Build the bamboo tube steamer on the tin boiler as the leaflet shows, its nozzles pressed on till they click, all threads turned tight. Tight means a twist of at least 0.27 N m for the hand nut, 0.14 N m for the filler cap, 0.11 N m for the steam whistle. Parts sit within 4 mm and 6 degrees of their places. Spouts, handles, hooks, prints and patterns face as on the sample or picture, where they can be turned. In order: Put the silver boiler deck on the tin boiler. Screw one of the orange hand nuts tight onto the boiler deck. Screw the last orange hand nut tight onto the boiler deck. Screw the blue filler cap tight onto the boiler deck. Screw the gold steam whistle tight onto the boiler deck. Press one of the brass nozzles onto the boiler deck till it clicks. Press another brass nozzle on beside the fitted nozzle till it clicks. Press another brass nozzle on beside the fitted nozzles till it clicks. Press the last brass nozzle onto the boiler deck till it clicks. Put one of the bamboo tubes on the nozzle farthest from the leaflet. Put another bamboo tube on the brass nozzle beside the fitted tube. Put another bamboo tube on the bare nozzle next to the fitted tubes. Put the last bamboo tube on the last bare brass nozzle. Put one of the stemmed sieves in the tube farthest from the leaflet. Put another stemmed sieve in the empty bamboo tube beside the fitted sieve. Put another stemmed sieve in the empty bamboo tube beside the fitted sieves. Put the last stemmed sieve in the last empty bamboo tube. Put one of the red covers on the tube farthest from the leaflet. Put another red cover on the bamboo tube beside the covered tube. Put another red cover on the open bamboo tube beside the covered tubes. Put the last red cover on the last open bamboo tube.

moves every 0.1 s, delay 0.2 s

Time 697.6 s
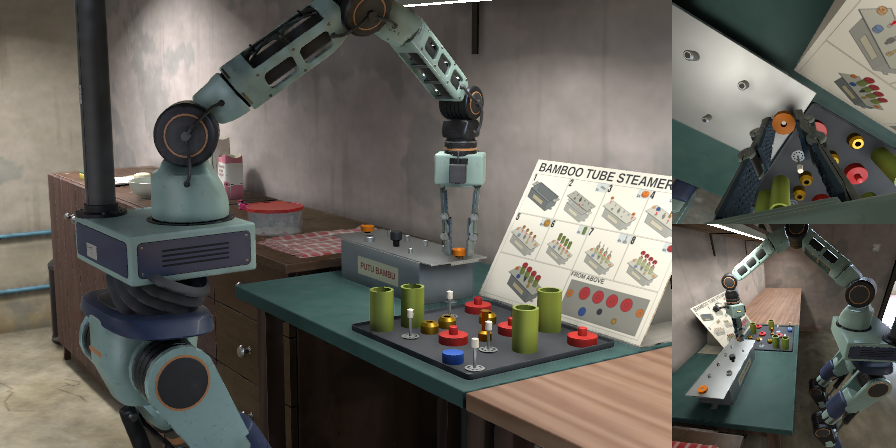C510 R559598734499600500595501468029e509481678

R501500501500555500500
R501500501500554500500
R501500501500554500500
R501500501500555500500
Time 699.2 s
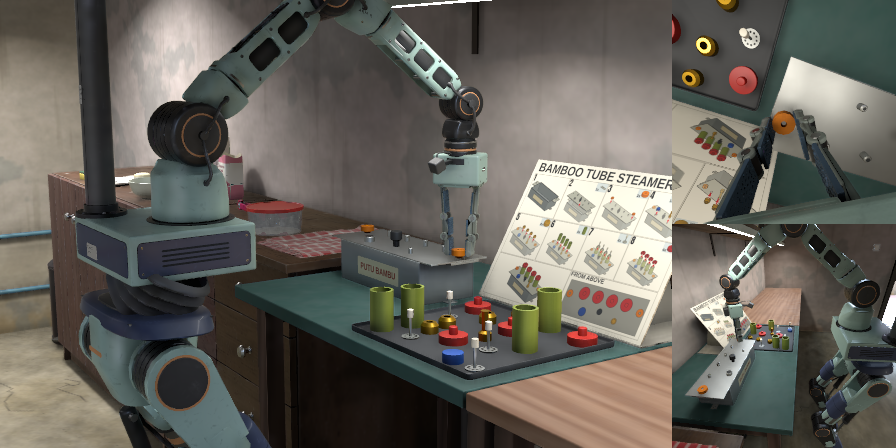C510 R560598734500600500414500551029e494476704

R500500500500510501500
hold
hold
R500500500500480500510
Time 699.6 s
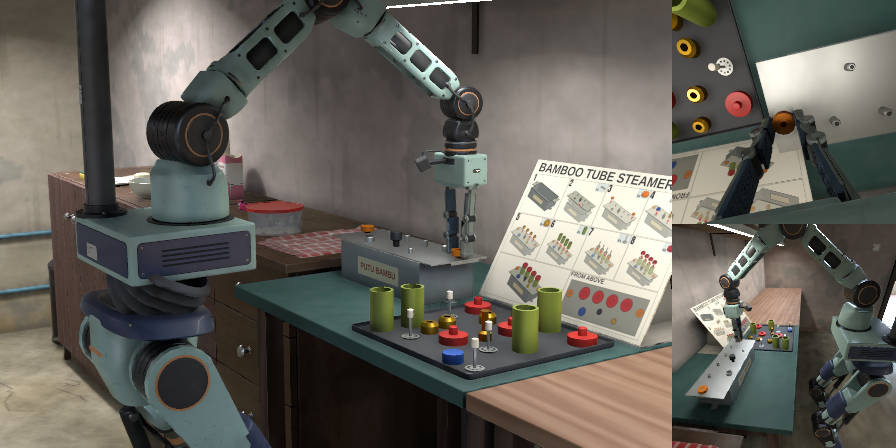C510 R560598734500600500444500583029e492477708

R500500500500459500509
R500500500500449500500
R500500500500447500500
R500500500500445501500
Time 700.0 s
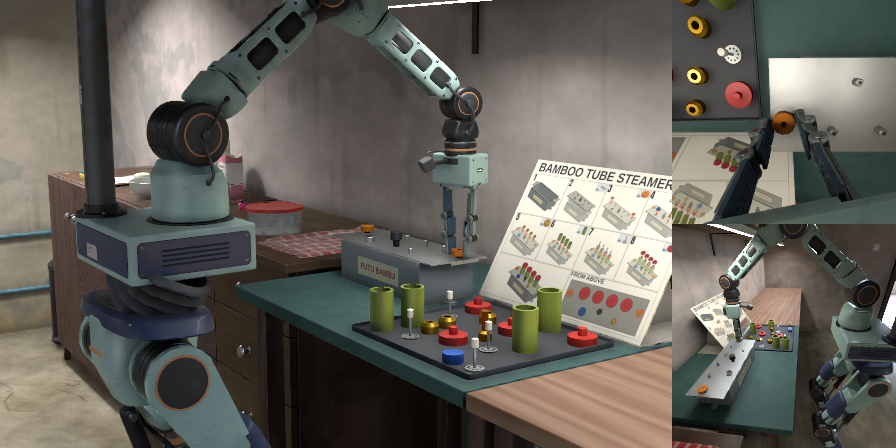C510 R560598735500600500421500562038e493477706

R500500500501445501500
R500501500501446500500
R500500499500445500500
R500500500500445500500
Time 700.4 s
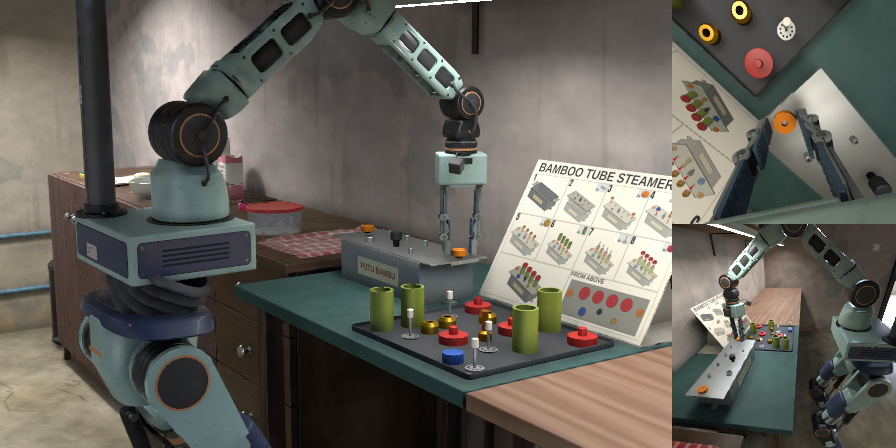C510 R560598735499600500401499485039e497476700

R500500500501445500500
R500500500501446500500
R500500500500446500500e509504483
R500501500500445500500
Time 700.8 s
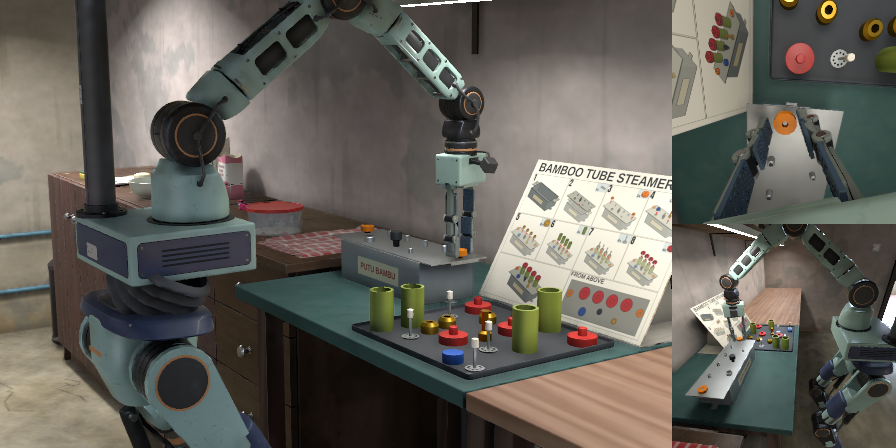C510 R560598735500600500446500416039e500476694

R500500500500445500500
R500500500500446500500
R500500500500446500500
R500500500500445500500
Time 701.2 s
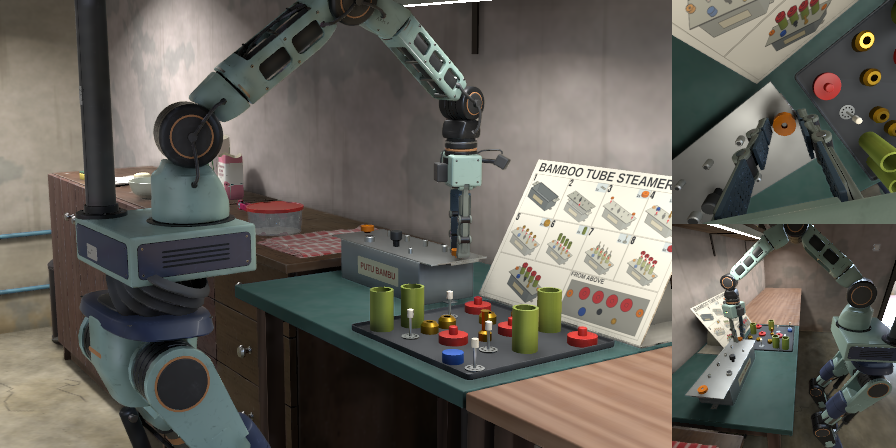C510 R560598734500600500525500403039e504478687

R500500500500446500500e510507484
R500500500500445500500
R500500499500446501500
R499500500500445501500
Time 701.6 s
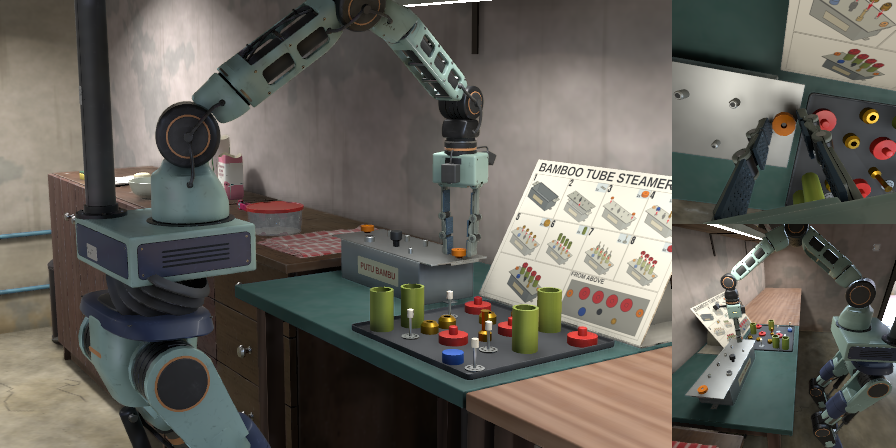C510 R560598735500600500589500454039e508480680

R500501500501446500500
R500500500500445500500
R500500500500446500500e509511486
R500500501500445500500
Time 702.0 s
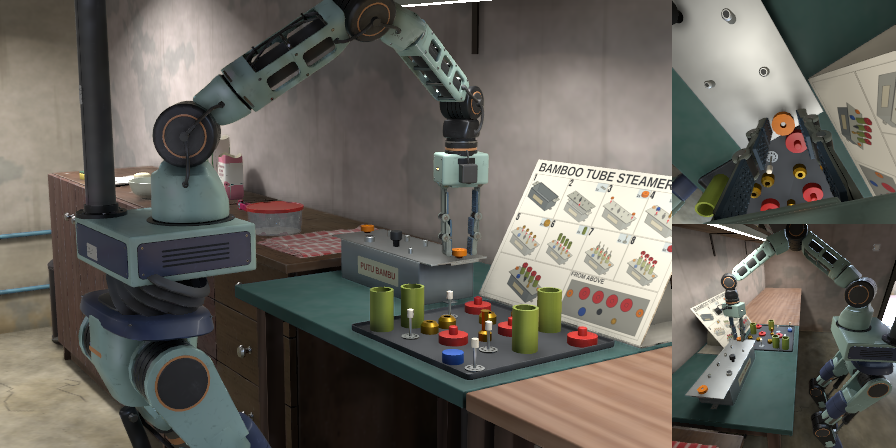C510 R560598734499600500594501534039e511484674

R500501499500445500500
R500500500500446500500
R500500501501445500500
R500500500500445500500e507514487
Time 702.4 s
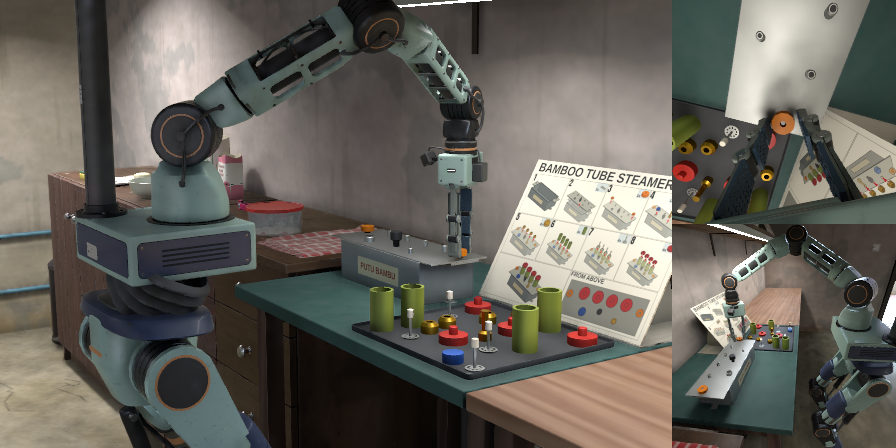C510 R560598734499600500538501592039e515488669

R500501500500447500485
R500501500500449500500
R500500500500458500500
R500500500500493500500
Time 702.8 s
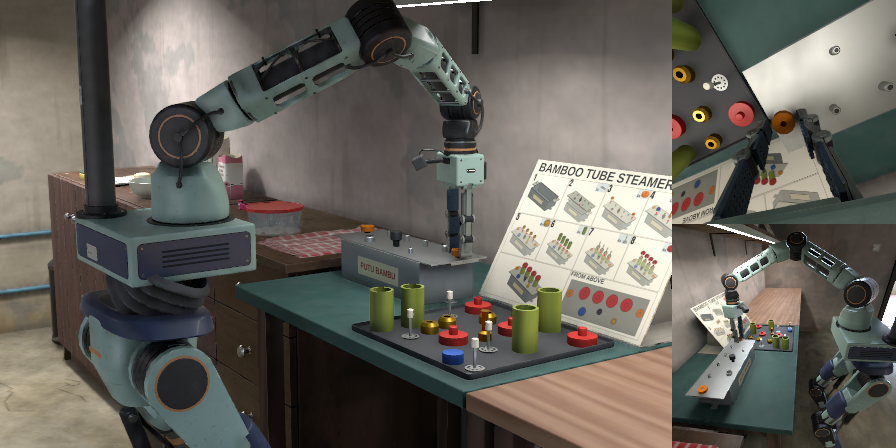C510 R559598734500600500457500590038e518494664

R500500499500529500500
R500500499500549500500e496491507
R500500500500555500500
R499500500500554500500
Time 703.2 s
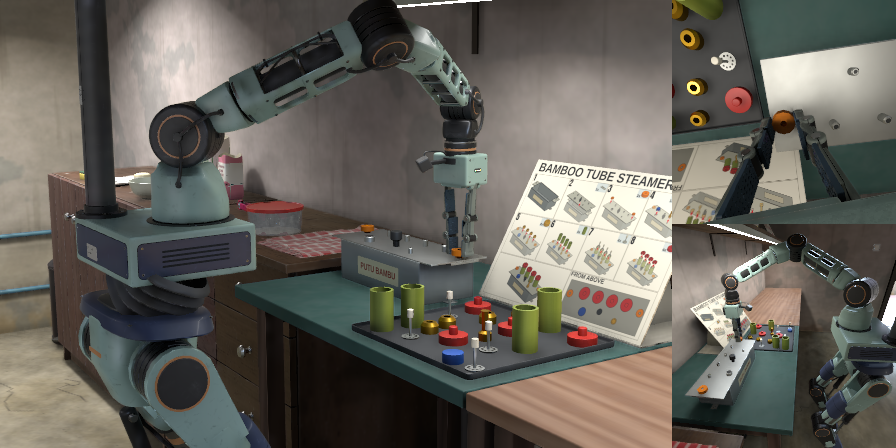C510 R560598734500600500445500584029e518494664

R499500500500555500500
R499500501500554500500
R499500501500555500500e494491511
R499500501500555500500
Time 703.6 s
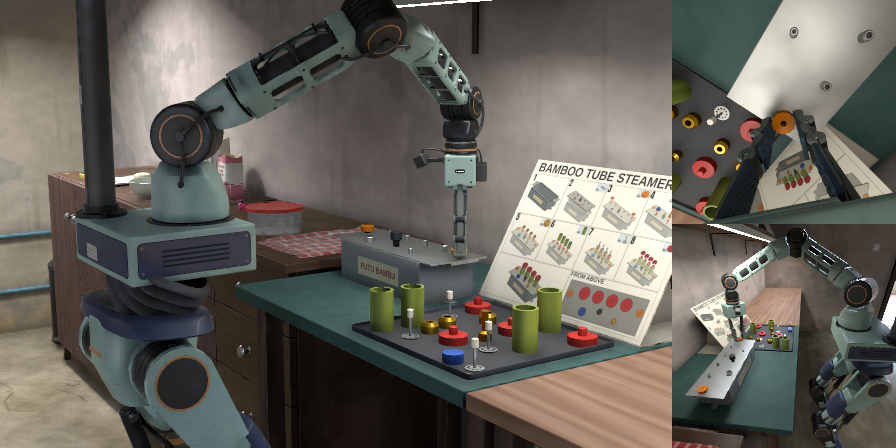C510 R560598734500600500525500597029e515489668

R500500502500555500500
R500500502500556500500
R500500502500554500500
R500500502500554500500
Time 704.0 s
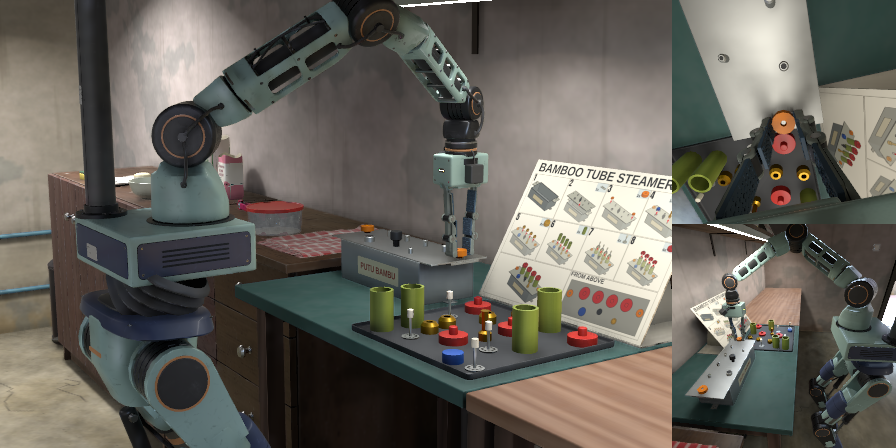C510 R560598734499600500589501546029e512485673

R501500502500553500500e494494512
R501500502500554500500
R501500502500555500500
R502500502500554500500
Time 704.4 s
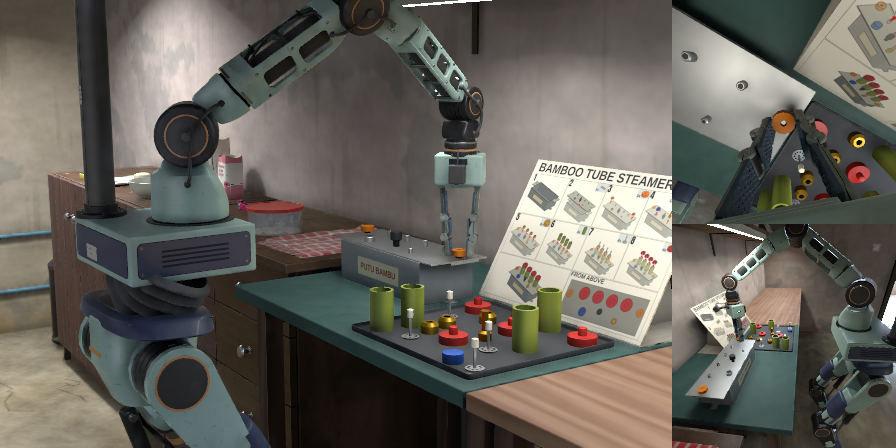C510 R559598734499600500594501466029e508481679

R502500502500553500500
R502500502500554500500
R502500502500555499500
R503500501499555499500e493497514
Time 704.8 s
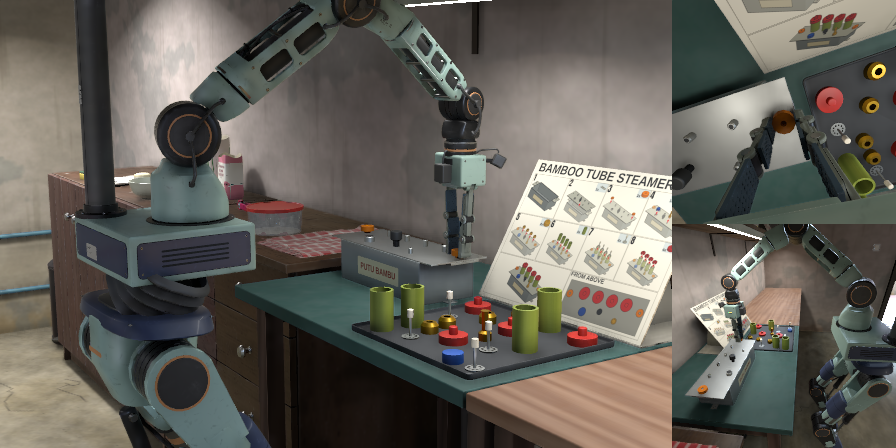C510 R559598734499600501538501408029e505478685

R503500501499556500500
R503500501499554500500
R502500500499555500500
R502500500499555500500
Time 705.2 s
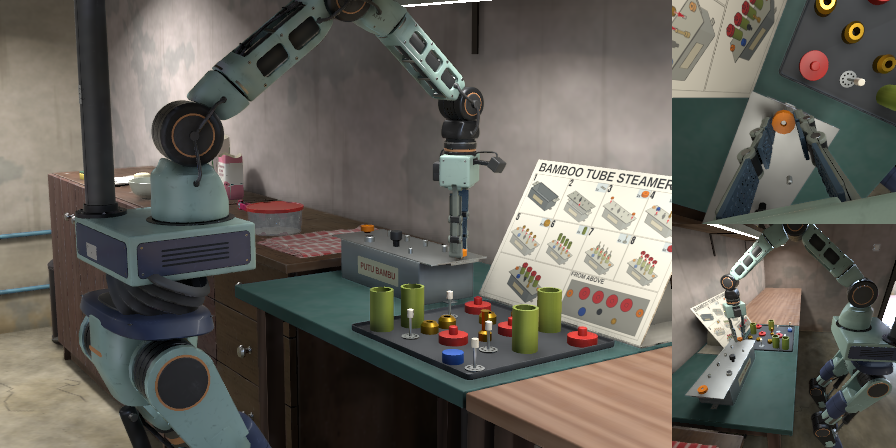C510 R559598734499600501457501410029e501477691

R502499500499554500500
R502499500499554501500
R501499499499555501500
R501499499499554501500e494503514
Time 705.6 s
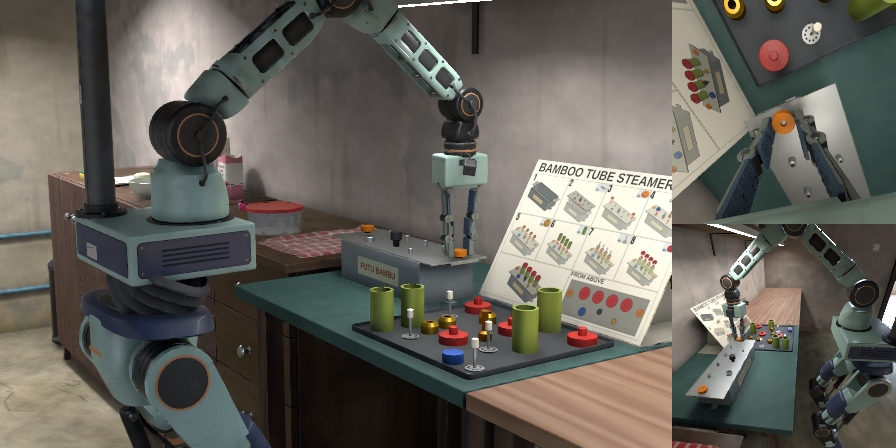C510 R559598735500600501404500471029e497476698

R501499499499554501500
R500499499499553501500
R500499499499546501500
R500499500500528501500
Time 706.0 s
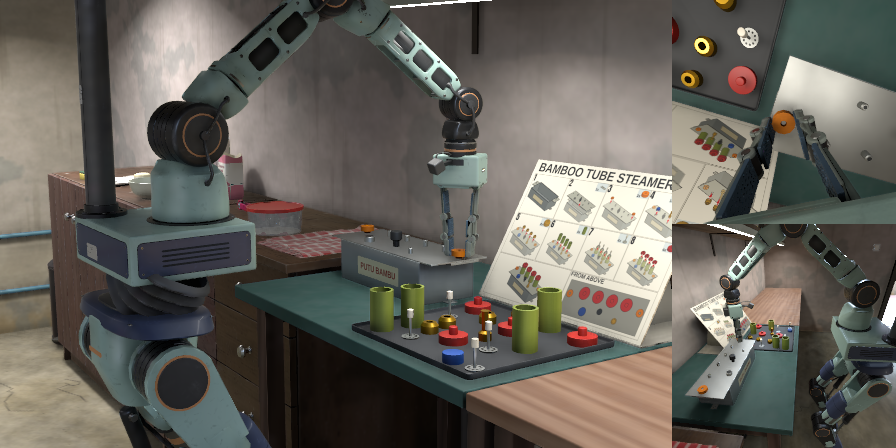C510 R560598735500600501415500552029e493476705

hold
hold
R499499500500484500510
R499499500500468500509
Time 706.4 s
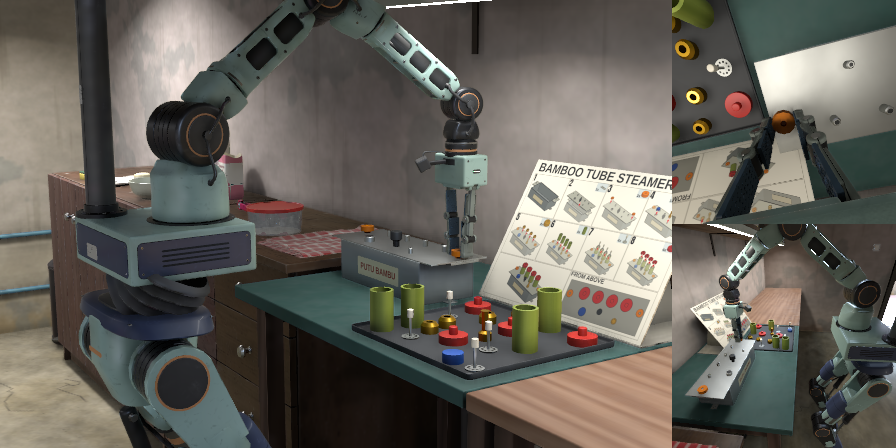C510 R560598735500600500445500584029e492478709

R500499500500457500500
R500500500500448500500
R500500500500446500500
R500500500501445500500
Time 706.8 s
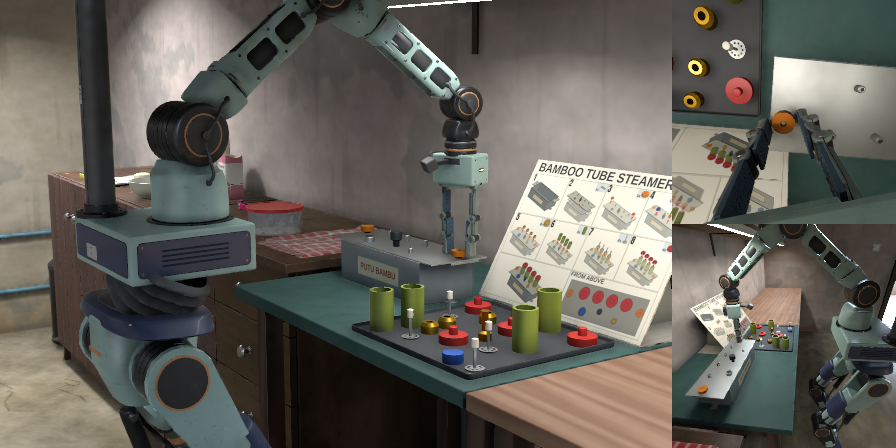C510 R560598735500600500416500554039e493477706

R500501500501445500500
R500501499500445500500
R500500500500446500500
R500500500500446500500
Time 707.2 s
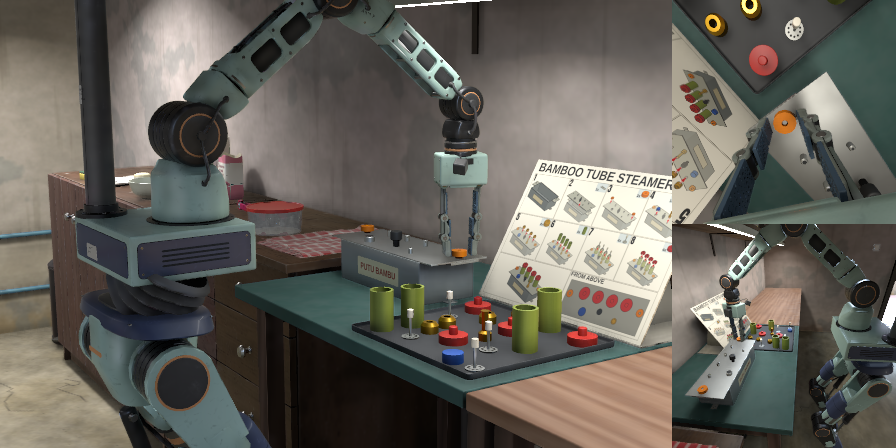C510 R560598735500600501403500474039e496476700

R500500500500445500500
R500500500500445500500e510503482
R500500500500446500500
R500500500500445500500
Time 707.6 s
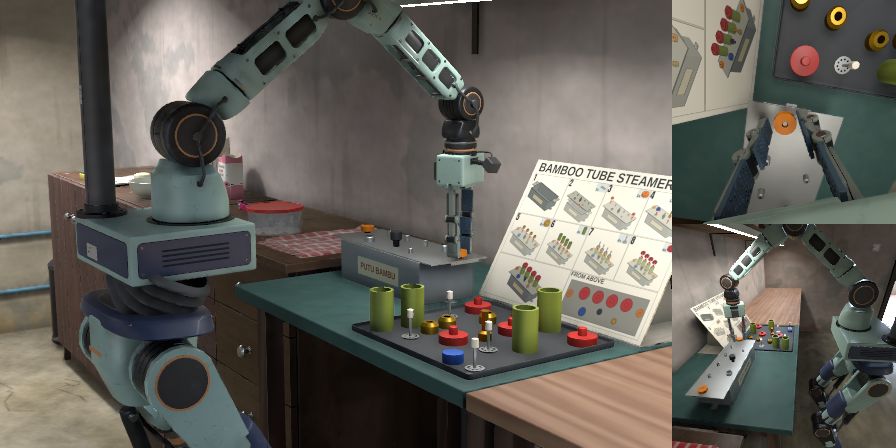C510 R560598735500600500455500411039e500476694

R500500500500446501500
R500500500500446501500
R500501500501445500500
R500500500501446500500
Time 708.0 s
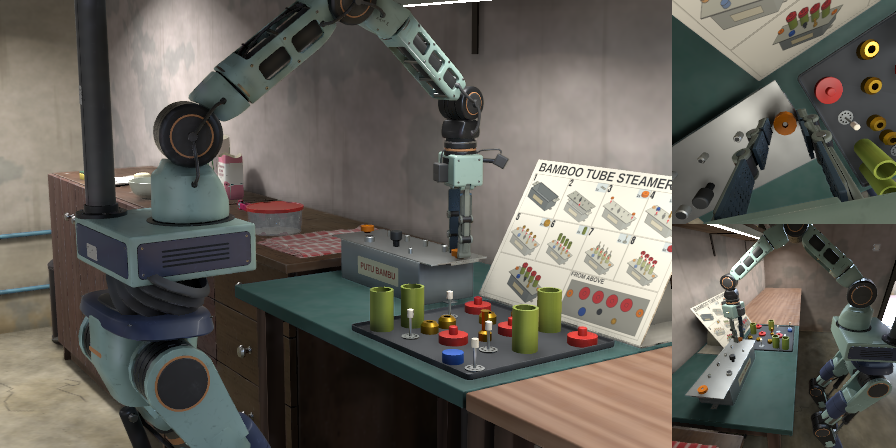C510 R560598735500600500534500406039e504478687

R500500500500445500500e510507484
R500500500500446500500
R500500500500446500500
R500500500500446500500
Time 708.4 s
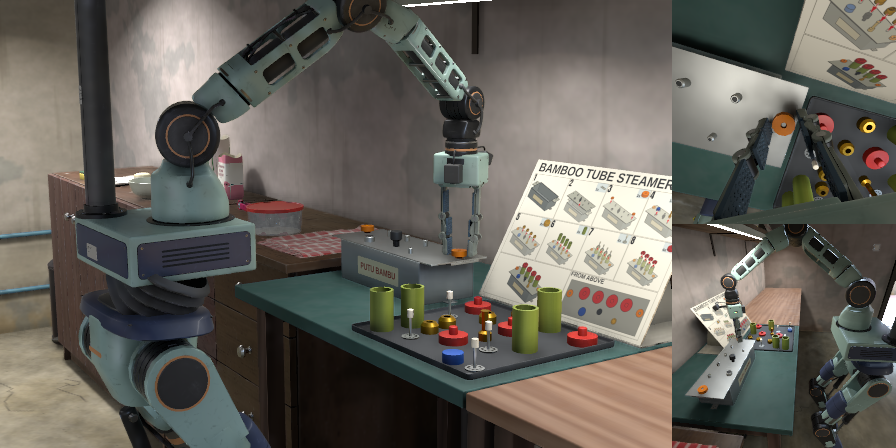C510 R560598735499600500593501463039e508481680

R500501500500446500500
R500500500500445500500e509511485
R500500500500444500500
R500500500500446500500
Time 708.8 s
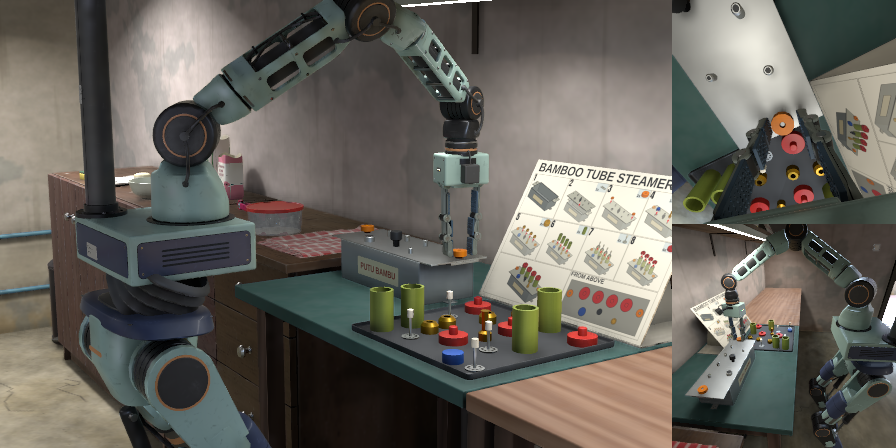C510 R560598734499600500590501543039e511484675

R500501501500446500500
R500501500500445500500
R500500500500445500500
R500500500500448500485e507513487
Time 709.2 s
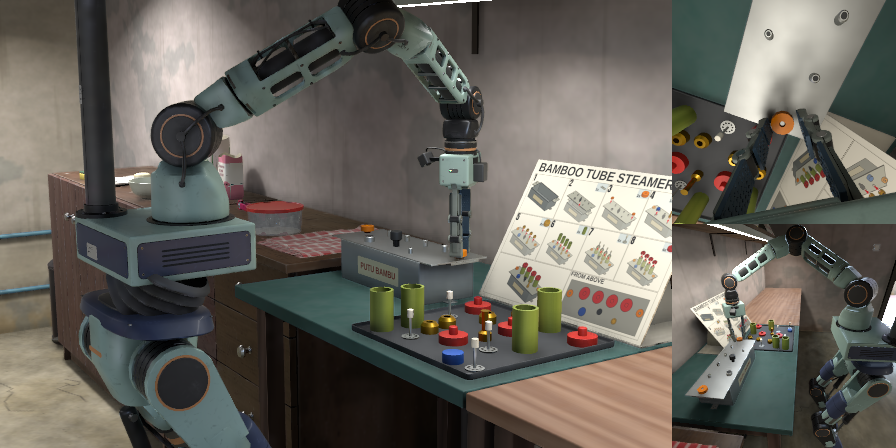C510 R560598735500600500529500596039e515489669

R500500500500453501500
R500500499500465501500
R500500500500494500500
R500500500501523500500
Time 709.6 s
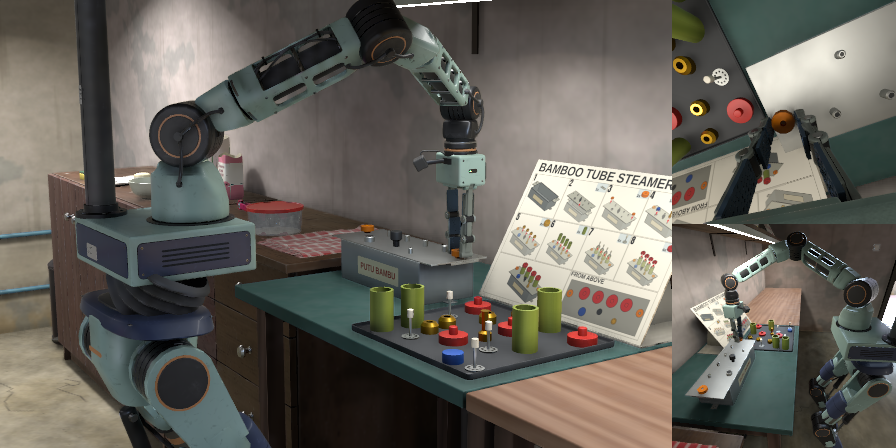C510 R560598734499600500452500588031e518494664

R500500500500542500500
R500500500500551500500
R500500501500554500500e494490509
R500500501500554500500
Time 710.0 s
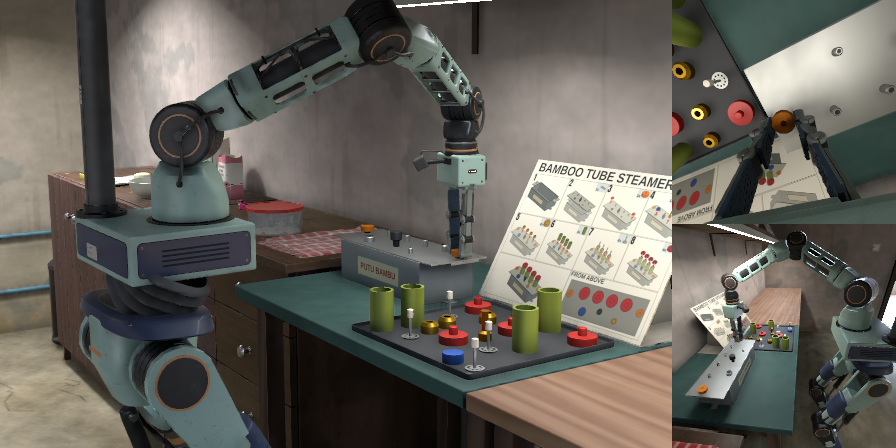C510 R560598734499600500473500596030e517492666

R500500501500554500500
R500500502500555500500
R500499502500555500500
R500499502500555500500e493491513
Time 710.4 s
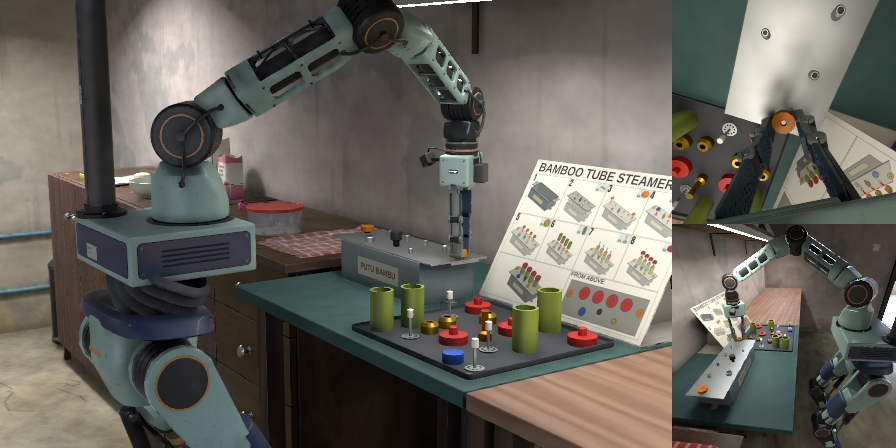C510 R560598734499600500552500586030e514487670

R500499503499556500500
R501499503499555500500
R501499503500555500500
R501499503500555500500
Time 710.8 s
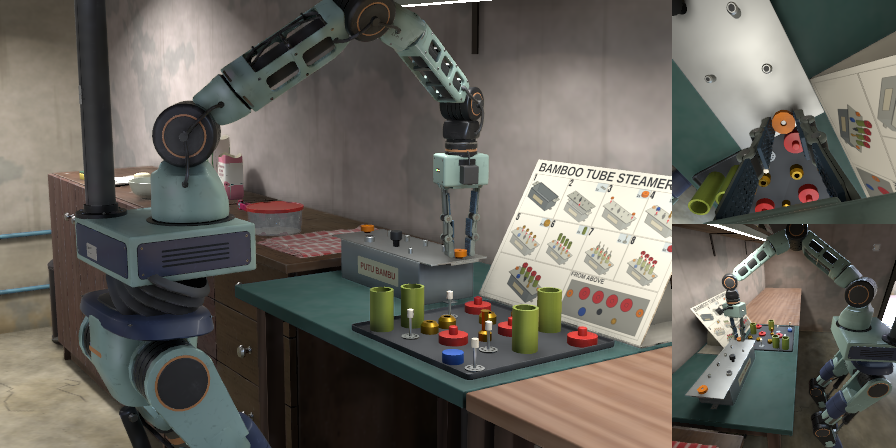C510 R559598734499600500598501519030e510483676

R502499503500554500500e493495513
R502499503500554499500
R502499503500554499500
R503499502500555499500
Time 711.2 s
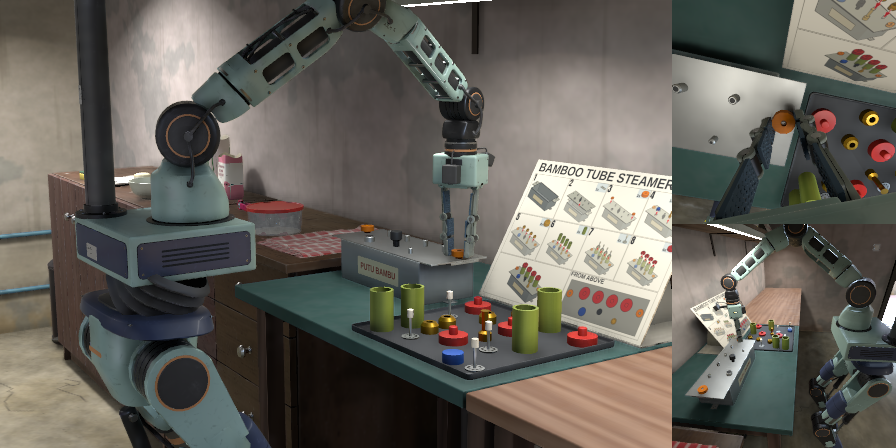C510 R559598734499600500579501439030e507480682

R503499502500555499500
R503499502500554499500
R503499502499554499500e492497514
R503499501499556499500
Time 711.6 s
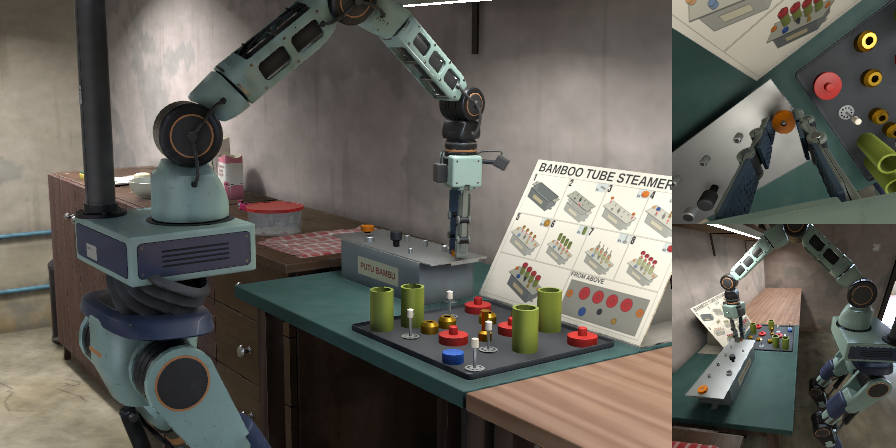C510 R559598734498600501508501400030e503478689

R503499501499556499500
R503499501499555500500
R503499500499554500500
R502499500498554500500
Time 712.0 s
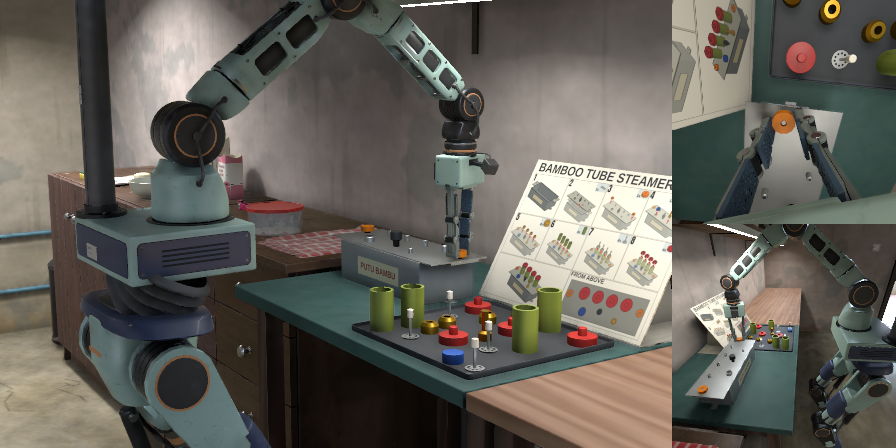C510 R559598735499600501432500427030e499476695

R502499500498555500500
R502499500499555501500
R501499500500556500504e494502513
R501499500499556500500
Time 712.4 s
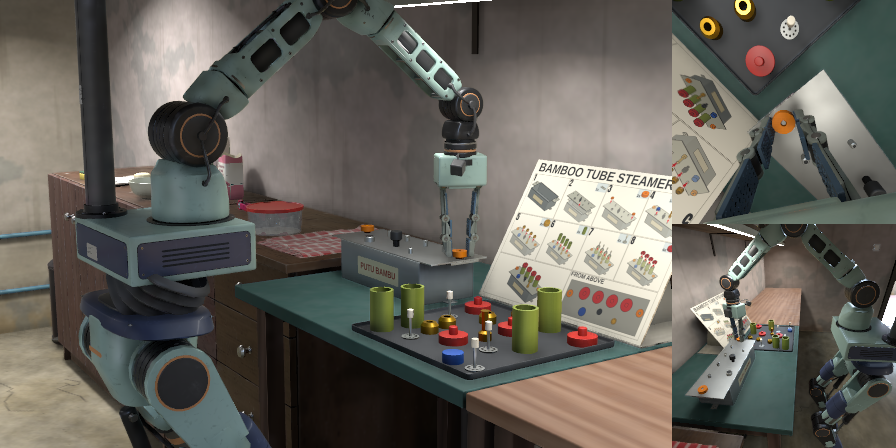C510 R560598735500600500400500499030e495476702

R501499500499549499500
R500499500499539500500
R500499499500523500500
hold
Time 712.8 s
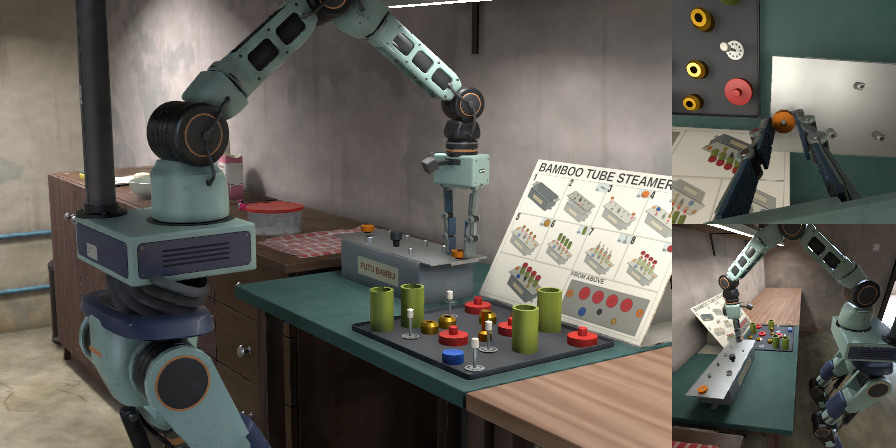C510 R560598735499600500428500570031e493478708

hold
R499499500500501500510
R499499500500501500509
hold
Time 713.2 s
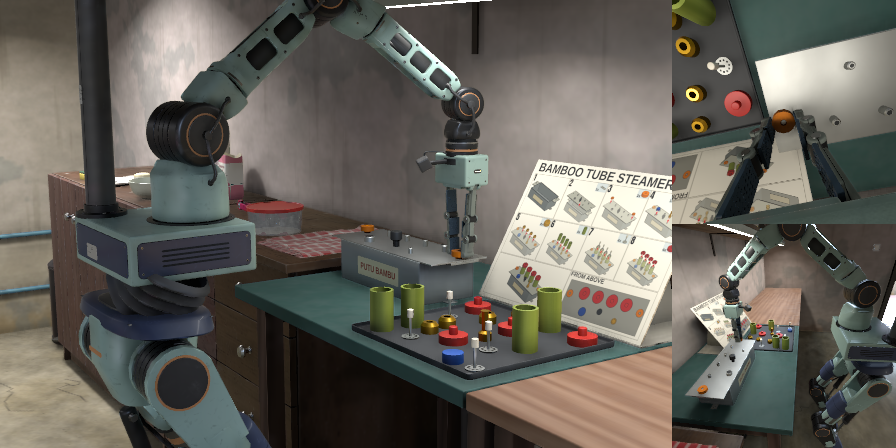C510 R560598735500600500443500582030e492478709

hold
R500501500500499500500
R500500500500494500500
R500500500500489500500
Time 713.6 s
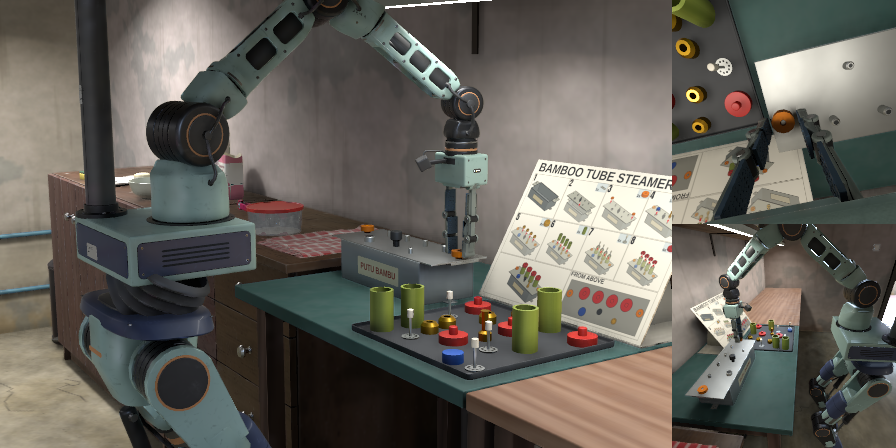C510 R560598735500600500444499583039e491478709

R500500500500492500500
hold
R500500500
R500500500500500500485
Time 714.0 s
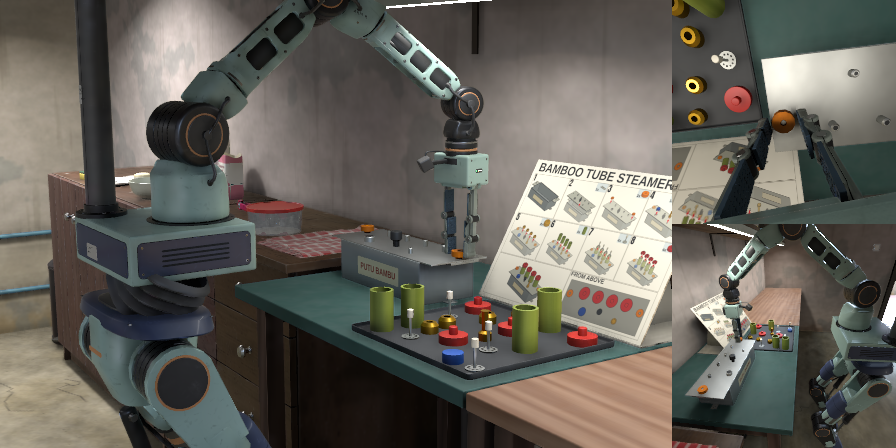C510 R560598735500600500435500576039e492478709

hold
hold
hold
hold
hold
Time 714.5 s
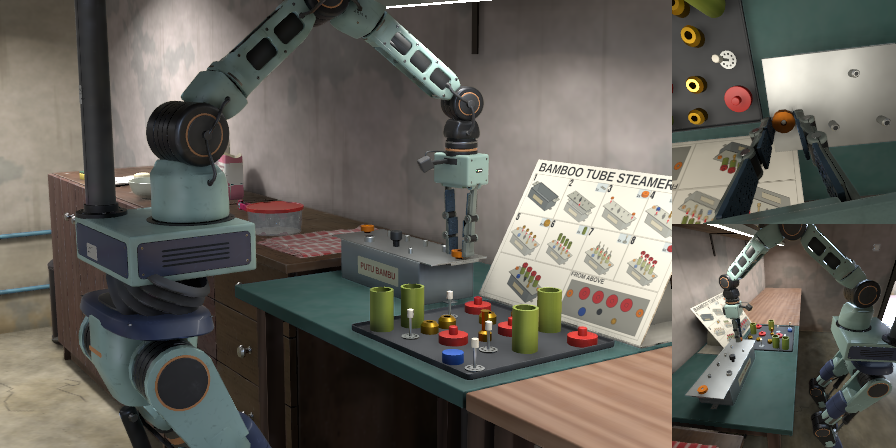C510 R560598735500600500435500576030e492478709

R500500500500501500500
R500500500500507500500
R500500500500514500500
R500500500500511500500
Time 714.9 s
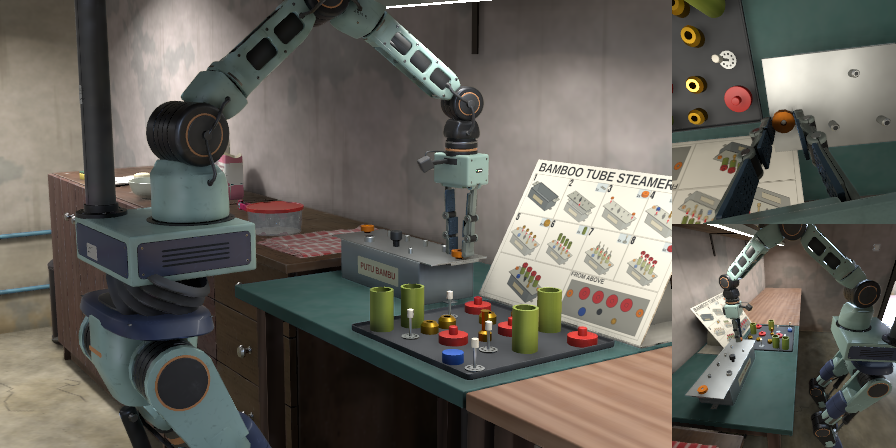C510 R560598735500600500436500577030e492478709

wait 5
R499501500
hold
hold
R499501500500501500510
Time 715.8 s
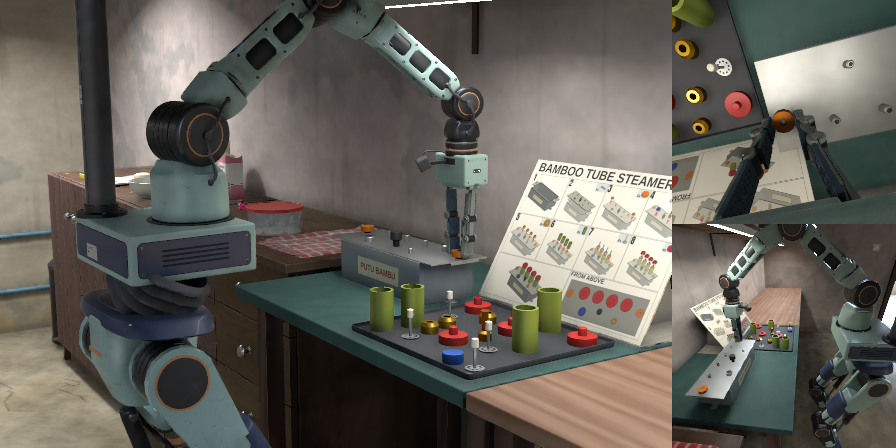C510 R560598735500600500445500584029e491478710

R499501500500501500509
hold
hold
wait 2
R501500500500495500500
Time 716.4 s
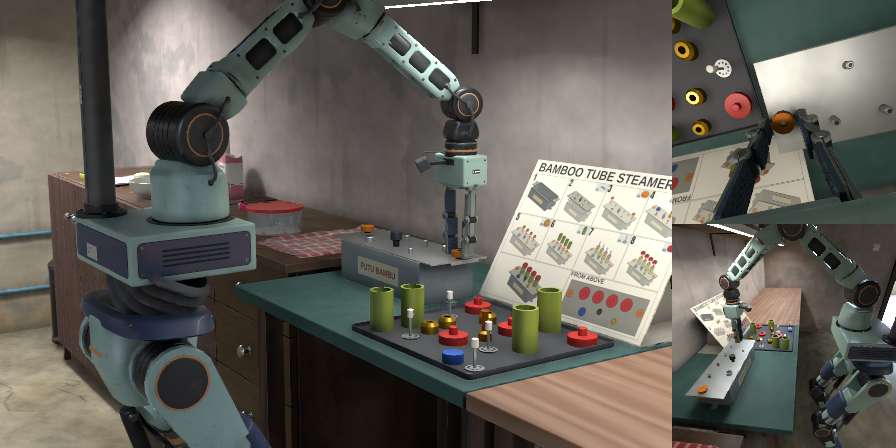C510 R560598735500600500446500584039e491478710

R501500500500486500500
R500500500500486500500
R500499500500493500500
hold
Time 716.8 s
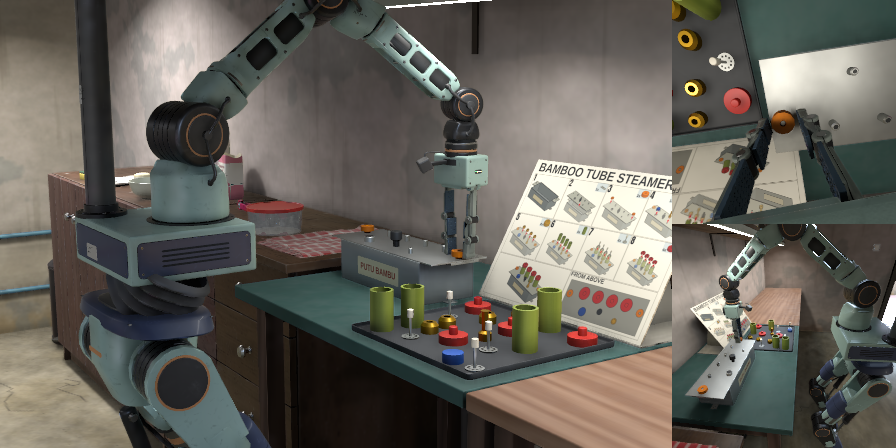C510 R560598735500600500436500576039e492478709

hold
R500500500500500500485
hold
hold
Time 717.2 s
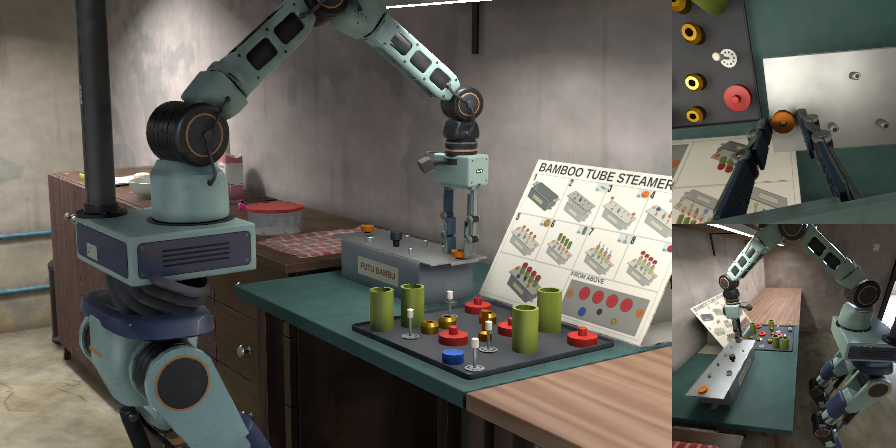C510 R560598735500600500433500574039e492478709

hold
R500500500
hold
R500500500500502500500
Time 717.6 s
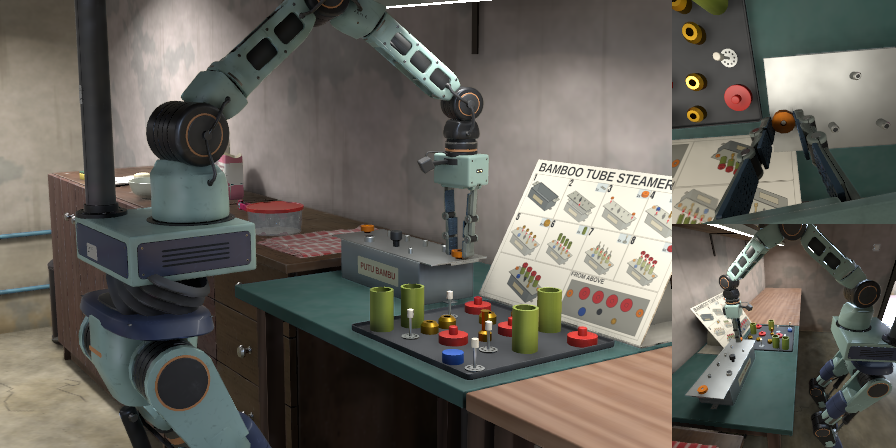C510 R560598735500600500433500574030e492478709

R500500500500507500500
R500500500500511500500
R500500500500513500504
R499500500500510500500
R499500500500505500500
